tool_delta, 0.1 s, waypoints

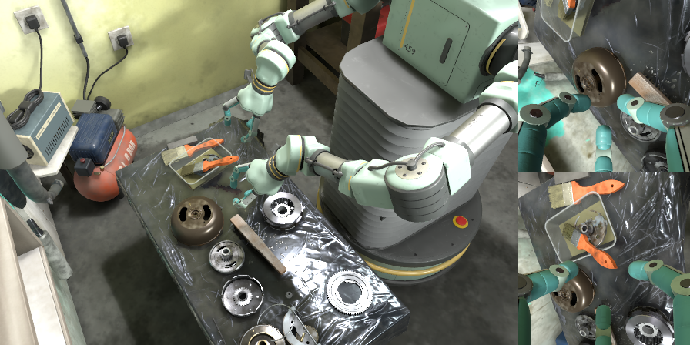R -71 848 841, -40 92 -3, 90 38 -23, 60, tips 0 -38 147, 33 19 147, -33 18 147. L -70 884 644, -60 79 14, 79 55 28, 34, tips 0 25 147, 21 -12 147, -22 -13 146. Camera 1454, -2 78 63, 100 3 0

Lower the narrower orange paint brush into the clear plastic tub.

R502502497499501500499t500500500i500500500m500500500 L501501501t500500500i500500500m500500500
